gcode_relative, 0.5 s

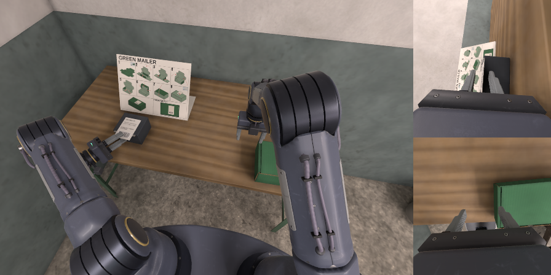R 522 -68 948, 0 0 -100, 0 -100 0, 75. L 482 459 877, 80 -59 0, 0 0 -100, 30. Base. Head 10 54. Camera 45 15 1581, 58 10 -81, 17 -98 0

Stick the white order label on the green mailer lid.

T2 G91 G1 X-0.3 Y0.2 Z1.0 A0.0 B0.0 C0.0 S0.3
